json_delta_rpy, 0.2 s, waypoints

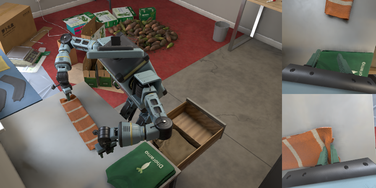R 408 -270 193, 1 10 -100, -1 -100 -10, 11. L 423 414 320, -6 -15 -99, -100 2 6, 55. Base. Camera 741 1213 1558, -42 -61 -68, -83 55 2

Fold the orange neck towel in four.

{"right": {"position": {"x": -0.5, "y": 1.6, "z": 9.3}, "rotation": {"roll": -1.1, "pitch": 0.0, "yaw": 0.0}, "grip": 0.05}, "left": {"position": {"x": 0.2, "y": -0.1, "z": 0.1}}, "base": {"forward": -0.1, "left": 0.0, "turn_left": 0.0}}
